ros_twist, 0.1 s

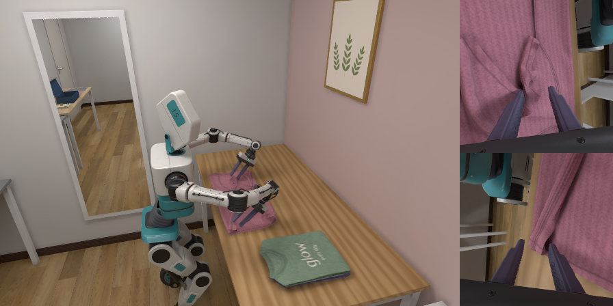R 341 -253 56, -72 0 -70, 70 0 -72, 45. L 448 226 55, -59 0 -81, -81 1 59, 45. Base. Camera 34 -1458 1050, 20 88 -43, 97 -24 -3

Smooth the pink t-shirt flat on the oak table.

right_twist: {linear: {x: 0.040, y: 0.001, z: 0.014}, angular: {x: -0.01, y: -0.23, z: 0.01}}
right_gripper: {position: 0.045}
left_twist: {linear: {x: 0.040, y: 0.003, z: 0.029}, angular: {x: -0.02, y: -0.24, z: 0.01}}
left_gripper: {position: 0.045}
cmd_vel: {linear: {x: 0.000, y: 0.000}, angular: {z: 0.00}}
